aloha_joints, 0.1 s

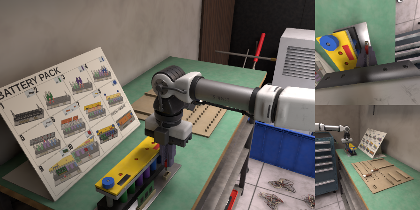R joints -86 94 92 99 86 87 84, 660 306 61, 1 0 -100, -99 14 -1, 8. Torso joints 614. Base. Camera 445 924 557, 33 -83 -45, -93 -37 0
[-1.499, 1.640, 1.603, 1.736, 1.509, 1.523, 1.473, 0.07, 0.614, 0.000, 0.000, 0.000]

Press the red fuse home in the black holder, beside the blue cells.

[-1.498, 1.630, 1.615, 1.739, 1.524, 1.510, 1.470, 0.00, 0.614, 0.000, 0.000, 0.000]
